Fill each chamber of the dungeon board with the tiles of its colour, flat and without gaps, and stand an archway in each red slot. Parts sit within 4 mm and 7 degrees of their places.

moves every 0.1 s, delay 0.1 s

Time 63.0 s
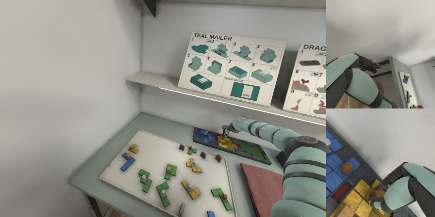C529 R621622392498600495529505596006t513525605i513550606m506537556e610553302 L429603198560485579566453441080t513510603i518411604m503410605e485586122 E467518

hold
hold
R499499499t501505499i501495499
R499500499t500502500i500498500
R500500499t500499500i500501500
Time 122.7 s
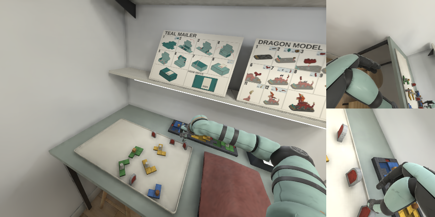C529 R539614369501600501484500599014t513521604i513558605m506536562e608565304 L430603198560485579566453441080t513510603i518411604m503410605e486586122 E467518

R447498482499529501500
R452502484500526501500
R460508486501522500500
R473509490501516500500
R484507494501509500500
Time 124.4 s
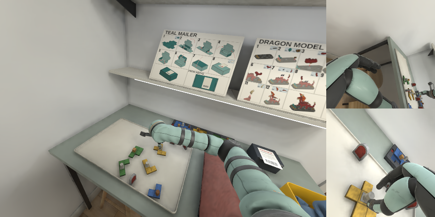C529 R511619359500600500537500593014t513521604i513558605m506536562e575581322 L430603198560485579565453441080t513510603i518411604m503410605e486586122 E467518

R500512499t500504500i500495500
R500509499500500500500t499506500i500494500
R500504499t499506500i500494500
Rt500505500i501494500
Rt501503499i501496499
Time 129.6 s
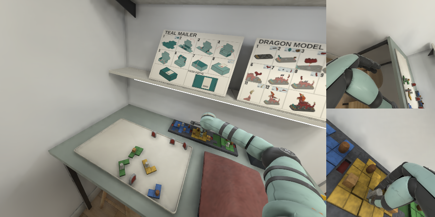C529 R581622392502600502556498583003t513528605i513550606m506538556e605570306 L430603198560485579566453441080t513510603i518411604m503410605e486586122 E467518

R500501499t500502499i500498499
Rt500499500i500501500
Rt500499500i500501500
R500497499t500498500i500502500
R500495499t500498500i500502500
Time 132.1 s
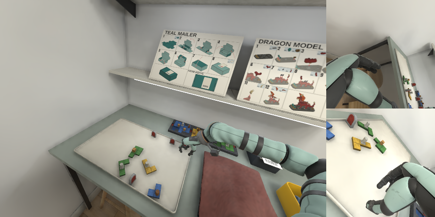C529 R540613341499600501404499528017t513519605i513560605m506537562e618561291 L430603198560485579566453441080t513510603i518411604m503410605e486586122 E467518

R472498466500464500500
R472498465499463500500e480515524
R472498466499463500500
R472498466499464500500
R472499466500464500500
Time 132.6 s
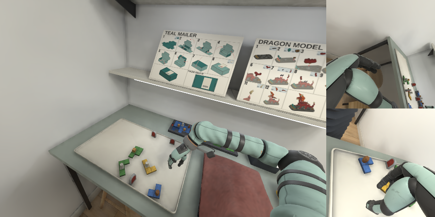C529 R525613323500600500409500460017t513519605i513560605m506537562e609567302 L430603198560485579566453441080t513510603i518411604m503410605e486586122 E467518

R473500467500464501500
R475506469499467500500
R479512474500473500500
R485511481500481500500
R492508488500488500500
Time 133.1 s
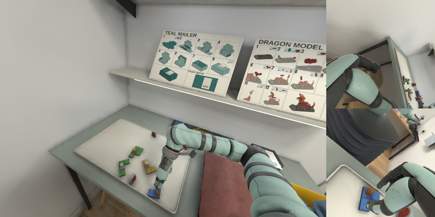C529 R511617306500600500450500413017t513519605i513560605m506537562e591579315 L430603198560485579565453441080t513510603i518411604m503410605e486586122 E467518

R497504494
hold
hold
hold
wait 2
R501499500
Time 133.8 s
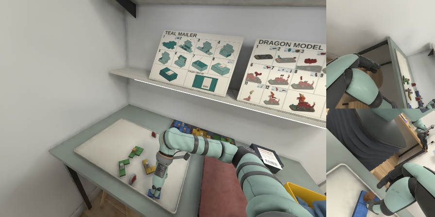C529 R509619303500600500460500409017t513519605i513560605m506537562e587582317 L430603198560485579565453441080t513510603i518411604m503410605e486586122 E467518

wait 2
R500499499
hold
R500500499t500503500i500498500
R501505499t500505500i500496500
R501510499500499500500t500505500
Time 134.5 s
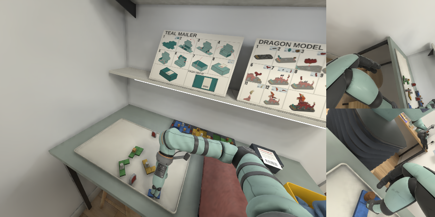C529 R509620303500600500460500409015t513520605i513559605m506537562e587582317 L430603198560485579565453441080t513510603i518411604m503410605e486586122 E467518

R500510499t500505500i500496500
R500508499t500504500i500496500
Rt500504500i500496500
R501500499t500504500i500496500
Rt500501500i500499500
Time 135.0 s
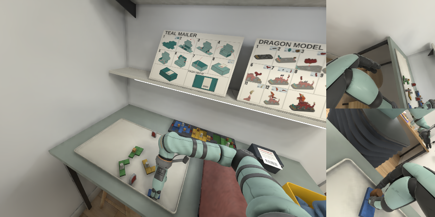C529 R509625303500600500460500408006t513527605i513554605m506537562e587585315 L430603198560485579565453441080t513510603i518411604m503410605e486586122 E467518

R500499499t500504499i500496499m500500499
Rt500505498i500495498m500500497
R500498500500501500500t500507498i501494498
R501492503500504500500m500500497
R503484509500509500500m500500497
R505474518500517500500e515484498
R507468526500524500500m500500498
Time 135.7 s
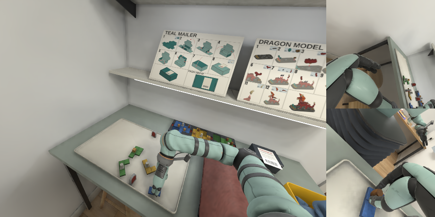C529 R510621305500600500454500411005t513527604i513553605m506537558e589583315 L430603198560485579565453441080t513510603i518411604m503410605e486586122 E467518

R509471533501530500500
R510479537501535500500
R510489538500536500500
R510496539500536500500
R510499539501536500500
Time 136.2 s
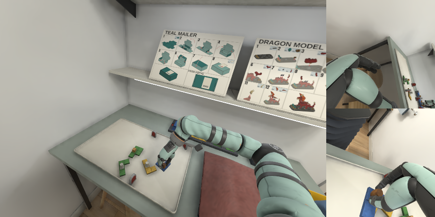C529 R514609324501600499412500452005t513528604i513553605m506537556e600570311 L430603198560485578566453441080t513510603i518411604m503410605e486586122 E467518

R510499539501537500500
R510498539501537500500
R510498539501536500500
R510499539501536499500e502493499
R510499538501536499500e497496503
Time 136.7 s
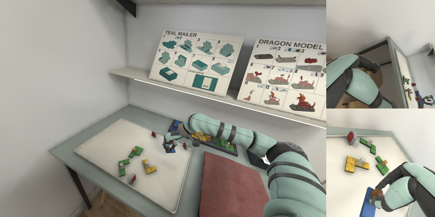C529 R520609347501600499402501520005t513528604i513553605m506537556e605563307 L430603198560485579566453441080t513510603i518411604m503410605e486586122 E467518

R510499539501537500500e495498505
R510498539501537500500e491503508
R510498539501536499500
R510499539501537499500
R510499538501537499500
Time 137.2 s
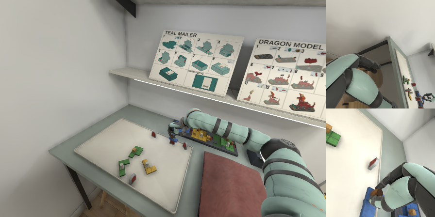C529 R526609369501600498438502579005t513528604i513553605m506537556e602564311 L430603198560485579566453441080t513510603i518411604m503410605e486586122 E467518

R509499538500537500500
R509499539500537500500
R509499539501536499500t502506499i500495499m500500499
R509503539501536498500
R509508538501536498500
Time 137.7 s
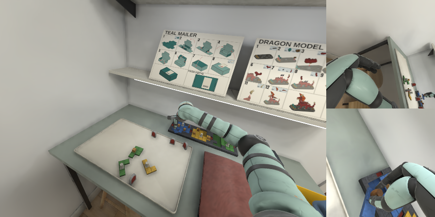C529 R532609391499600497504503600005t513528604i513553605m506537556e588569320 L430603198560485579566453441080t513510603i518411604m503410605e486586122 E467518

R508515534501533499500
R506521528501528499500
R504518519501520499500
R501511511501512499500
R500504504
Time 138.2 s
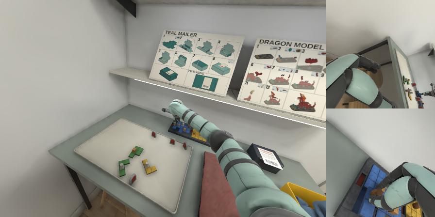C529 R537618409498600498557503582005t514528605i513553605m506537556e565574327 L430603198560485579566453441080t513510603i518411604m503410605e486586122 E467518

R499500499500501499500
R499498498500500499500t499505498
hold
hold
hold
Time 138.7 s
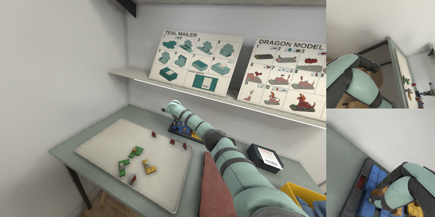C529 R537620410499600498561502579005t513528604i513553605m506537556e561574327 L430603198560485579566453441080t513510603i518411604m503410605e486586122 E467518

R499500498500499497500
R498501498500499494500
R498501498
R499501499
R500501499
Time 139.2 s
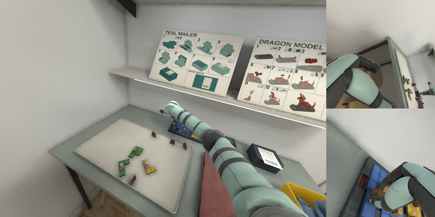C529 R536621410504600498560499580005t513528604i513553605m506537556e559574327 L430603198560485579565453441080t513510603i518411604m503410605e486586122 E467518

R500501499
R500501498500499502500
R499500498499499503500
R500500499499500502500
R501500499
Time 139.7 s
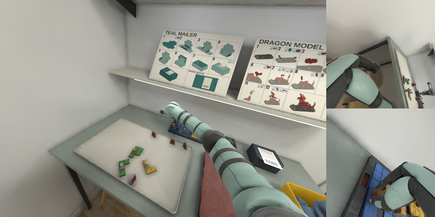C529 R536622410502600497560501580005t513528604i513553605m506537556e559575327 L430603198560485579565453441080t513510603i518411604m503410605e486586122 E467518

hold
R501499499
hold
hold
R501494499
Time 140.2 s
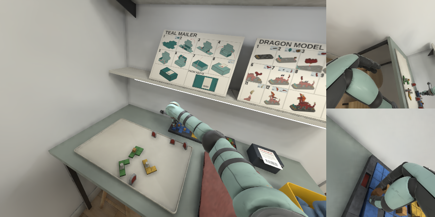C529 R536623410501600497560502580004t513528604i513553605m506537556e559575327 L430603198560485579565453441080t513510603i518411604m503410605e486586122 E467518

R501490499
R500492498
hold
hold
hold
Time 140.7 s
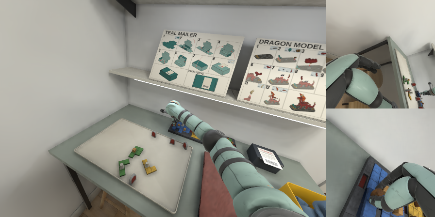C529 R536620410501600497560502580005t513528604i513553605m506537556e560574327 L430603198560485579566453441080t513510603i518411604m503410605e486586122 E467518

R500498499505502499500
R500498498510504498500
R500500498507503498500
R500501499
R499502499
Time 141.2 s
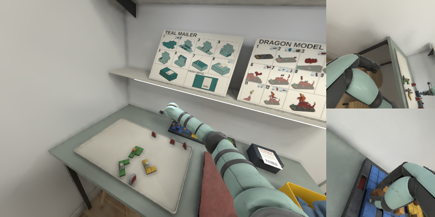C529 R536621410504600506563493577005t513528604i513553605m506537556e562576327 L430603198560485578566453441080t513510603i518411604m503410605e486586122 E467518

R499502499
R500501498500500502500
R500500498499500503500
R500499499
R501499499500499501500
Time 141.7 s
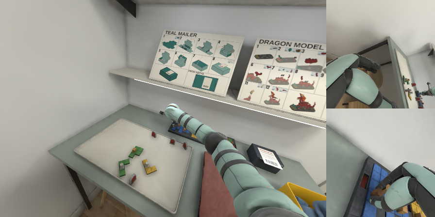C529 R536622410501600505563495577005t513528604i513553605m506537556e562577326 L430603198560485578565453441080t513510603i518411604m503410605e486586122 E467518

R501499499
hold
hold
hold
hold
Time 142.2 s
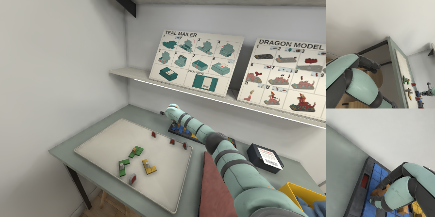C529 R536623410501600505563496578005t513528604i513553605m506537556e563577326 L430603198560485579565453441080t513510603i518411604m503410605e486586122 E467518

hold
R500497498
hold
hold
hold
R500500500498501499500t501502499i501497499
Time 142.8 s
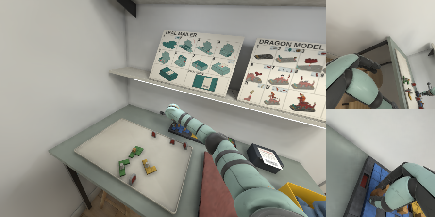C529 R536623410501600505563496578005t513528604i513553605m506537556e563577326 L430603198560485579565453441080t513510603i518411604m503410605e486586122 E467518

R500501500497503498500t499500500i500499500
Rt500499500i500501500
Rt500499500i500502500
R500497498t500498500i500503500
R501495499t500497500i500503500
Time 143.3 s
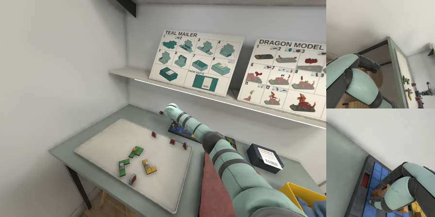C529 R536623410502600502565497576007t512526604i513555605m506537556e560576327 L430603198560485578565453441080t513510603i518411604m503410605e486586122 E467518

R501490499t500494500i500504500m500500502
R500484498m500500505
R498478497
R495475494500499499500m499500504
R486483485500497500500e507496500
